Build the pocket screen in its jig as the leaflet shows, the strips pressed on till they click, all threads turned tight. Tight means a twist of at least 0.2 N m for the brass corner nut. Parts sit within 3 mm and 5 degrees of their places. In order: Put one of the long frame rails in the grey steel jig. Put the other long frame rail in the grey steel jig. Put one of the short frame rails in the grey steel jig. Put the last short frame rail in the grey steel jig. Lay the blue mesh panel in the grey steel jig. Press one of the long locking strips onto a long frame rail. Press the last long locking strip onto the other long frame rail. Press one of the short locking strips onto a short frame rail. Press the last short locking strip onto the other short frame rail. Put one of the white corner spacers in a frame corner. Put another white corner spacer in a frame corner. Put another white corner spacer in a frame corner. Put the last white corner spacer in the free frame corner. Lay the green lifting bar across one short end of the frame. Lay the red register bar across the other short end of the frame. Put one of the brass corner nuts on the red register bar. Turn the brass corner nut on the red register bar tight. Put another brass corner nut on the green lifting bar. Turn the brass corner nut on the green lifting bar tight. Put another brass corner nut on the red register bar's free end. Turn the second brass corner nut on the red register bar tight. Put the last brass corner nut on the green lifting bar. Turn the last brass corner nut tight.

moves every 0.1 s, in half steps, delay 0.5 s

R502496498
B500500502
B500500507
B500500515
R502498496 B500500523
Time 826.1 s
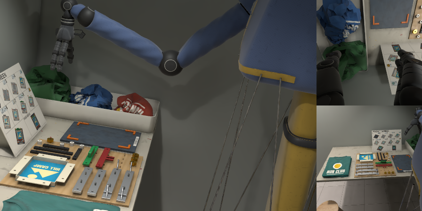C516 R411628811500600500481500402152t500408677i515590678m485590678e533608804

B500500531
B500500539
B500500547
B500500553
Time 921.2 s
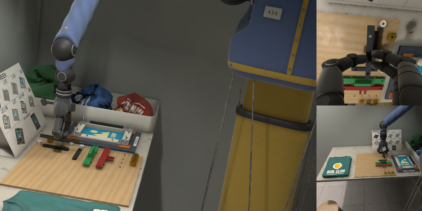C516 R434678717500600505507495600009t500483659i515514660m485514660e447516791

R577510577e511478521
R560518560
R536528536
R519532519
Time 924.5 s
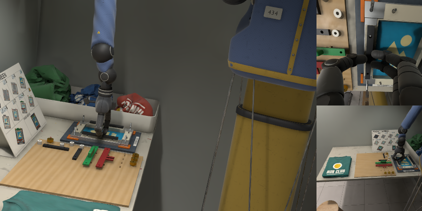C516 R467685750500600501508499600009t500483659i515514660m485514660e451503801

R502498498
hold
R504498498
hold
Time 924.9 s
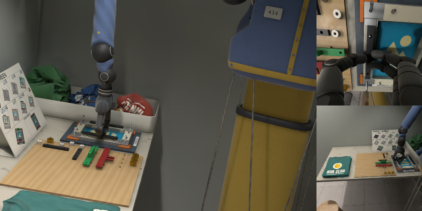C516 R466685750500600501508499600009t500483659i515514660m485514660e451502801

R504498500
R504498502
hold
R502496502
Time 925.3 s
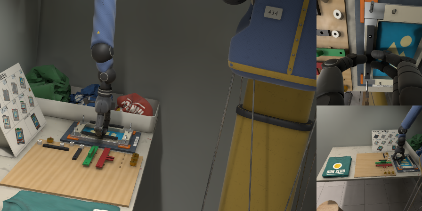C516 R466685750500600501508499600009t500483659i515514660m485514660e451503801

R502496502
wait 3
R502500502
R502504502
R502508500
hold
R502496502
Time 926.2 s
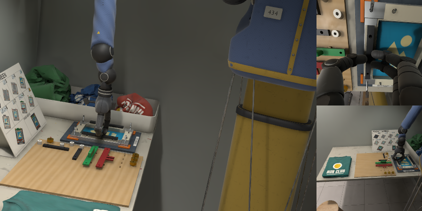C516 R466685750500600501508499600009t500483659i515514660m485514660e451503801

hold
hold
hold
R502498500
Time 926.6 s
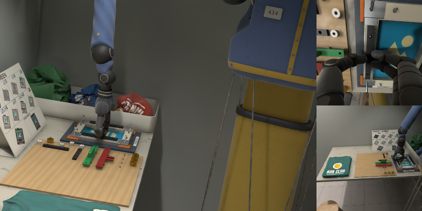C516 R466686750500600501508499600009t500483659i515514660m485514660e451504800

hold
Rt500508496m500493497
R502502502t500512493i500490495m500490495
R502506502t500513493i500489495m500489495
R502510502
R502516502
R502518502t500513492
R502518502
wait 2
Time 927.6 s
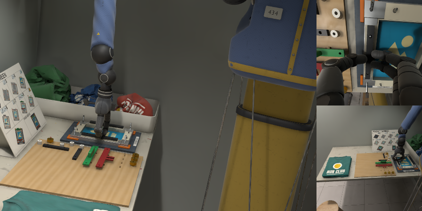C516 R466686750500600501508499600009t500483659i515514660m485514660e451504800

R502508500
R502500500t500513494i500490496m500490496
R502496500t500506497i500495498m500495498
R502494500t500499500i500500499m500500499
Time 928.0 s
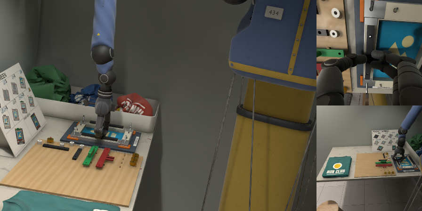C516 R466687750500600501508499600009t500483658i515514659m485514659e450504800

Rt500498499i500502499m500502499
R504494500t500496499i500503499m500503499
Ri500504500m500504500
Ri500504501m500504501
R502496502t500499501m500503501
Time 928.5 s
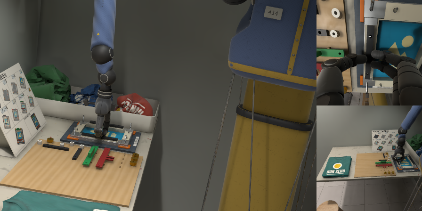C516 R466686750500600501508499600009t500483659i515514660m485514660e451504800

R500484502500502500500i500502501
R500468500500506500500
R493462492500520500500
R485470485500538500500t500499500i500502500m500502500
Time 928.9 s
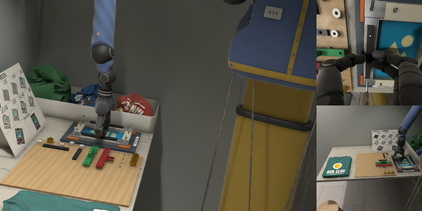C516 R466686750500600501508499600016t500479658i515518659m485518659e451504800

R473480480498560500500t500497500i500504500m500504500
R466486474498576502500
R460490471500586502500
R460492467500592500500
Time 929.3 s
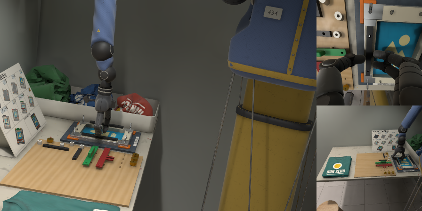C516 R465681749500600501514499599018t500479659i515519660m485519660e452500802

R458496469500594500500
R458496469500594500500
R460498469500594500500
R458496467500594500500
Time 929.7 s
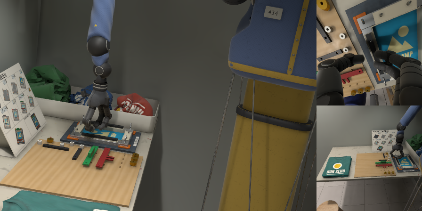C516 R458678744500600500561500579024t500476659i515523660m485523660e452499802

R458498467500594502500
R458498469500594502500
R458496469500594500500
R458496467500594500500
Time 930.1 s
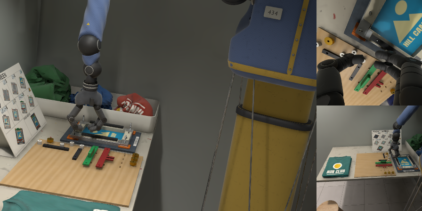C516 R449678737500600500597500524025t500476659i515523660m485523660e451502801

R460498467500592500500
R460500469500592500500
R460502471500592502500
R462504470502588502500
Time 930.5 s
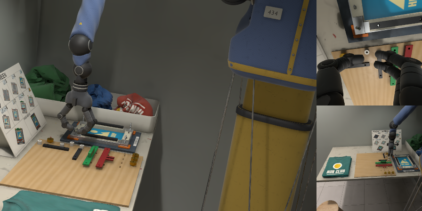C516 R440678730500600500590500457025t500476659i515523660m485523660e450506798

R466508472500576500500
R472512478500564500500
R481520485500546502500
R489524491500528502500
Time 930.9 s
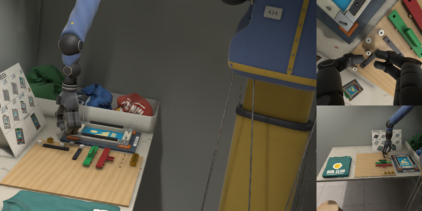C516 R431679724500600500544500410025t500476659i515523660m485523660e448510795

R498520496500514500500
hold
hold
hold
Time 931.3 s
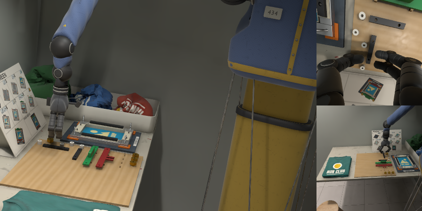C516 R424682719500600500499500400025t500476659i515523660m485523660e447516791

R502512502
R500528502500498502500
R502534500
R502528500
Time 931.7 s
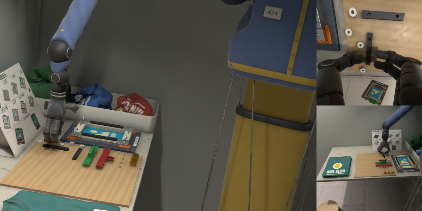C516 R424685718501600500492500400025t500476659i515523660m485523660e446518789

R502516502
hold
hold
Rt500506500i500496500m500496500
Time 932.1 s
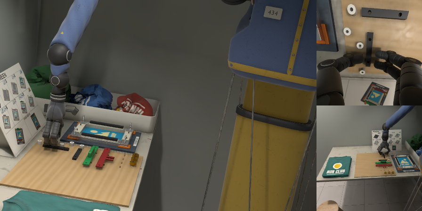C516 R423690718500600500493500400025t500476659i515523660m485523660e446522787

Rt500507500i500495500
Rm500495500
Ri500495500m500495500
Rt500502500i500495500m500495500
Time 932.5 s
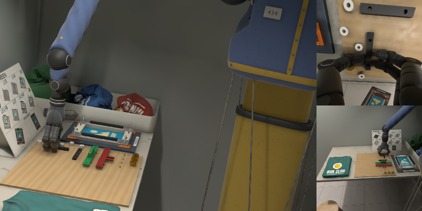C516 R423692718500600500493500400025t500476659i515523660m485523660e446523787

Rt500502500i500495500m500495500
Rt500503500i500495500m500495500
Rt500504500i500495500m500495500
Rt500501498i500499499m500499499
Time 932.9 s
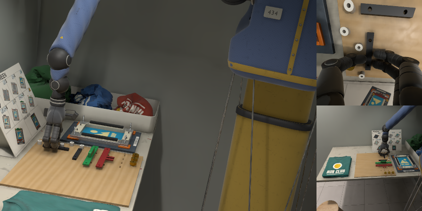C516 R423692718500600500493500400013t500482659i515518660m485518660e446523787

Rt500504497i500497498m500497498
Rt500506495i500495496m500495496
hold
Rt500508496i500494497m500494497
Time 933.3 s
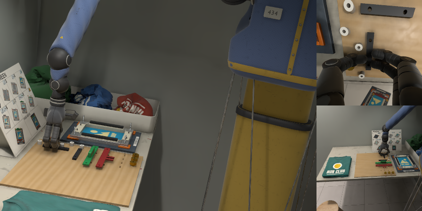C516 R423692718500600500493500400008t500483660i515514661m485514661e446523787

hold
hold
R504476502
R504456506500496500500
